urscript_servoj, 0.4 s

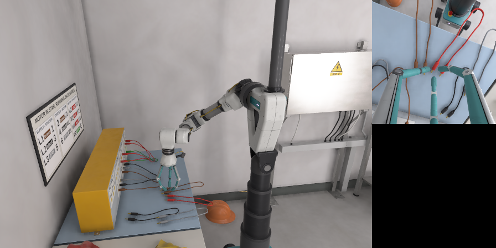R joints 49 32 -70 120 56 -103 -3, 460 -62 906, 3 -1 -100, 16 99 0, 25, tips 0 -19 199, 17 9 199, -16 9 199. Torso joints 464. Base. Camera 477 1030 1675, -10 -93 -36, -99 11 -3
servoj([0.8542, 0.5578, -1.2255, 2.0956, 0.9726, -1.7937, -0.0460])
rq_move(218)
set_thumb([0.000, -0.019, 0.199])
set_index([0.017, 0.009, 0.199])
set_middle([-0.016, 0.009, 0.199])
set_torso([0.464])
set_base([0.000, 0.000, 0.0000])

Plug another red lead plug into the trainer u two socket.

servoj([0.8493, 0.5544, -1.2514, 2.0770, 0.9832, -1.7611, -0.0355])
rq_move(219)
set_base([0.000, 0.000, -0.0003])
